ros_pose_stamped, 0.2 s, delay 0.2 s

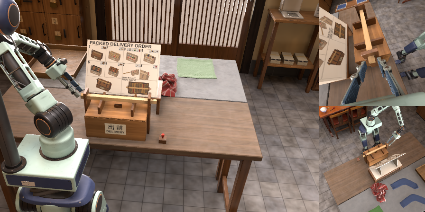R 468 50 1029, 0 -62 -79, -100 -1 0, 40. Base. Camera -890 -433 1931, 82 3 -58, 7 -100 5
pose: {position: {x: 0.4679, y: 0.0499, z: 1.0287}, orientation: {x: 0.670, y: -0.666, z: 0.232, w: 0.231}}
gripper: {position: 0.0402}
base: {forward: 0.0000, left: 0.0000, turn_left: 0.000}

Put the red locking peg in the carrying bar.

pose: {position: {x: 0.4723, y: 0.0294, z: 1.0746}, orientation: {x: 0.742, y: -0.593, z: 0.243, w: 0.197}}
